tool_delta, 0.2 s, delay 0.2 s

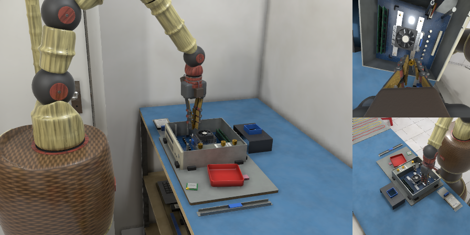R 72 598 1367, 1 100 0, -87 1 -50, 16. Camera 686, 0 39 92, 100 -1 0

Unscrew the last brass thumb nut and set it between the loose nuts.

R540508455500500507494
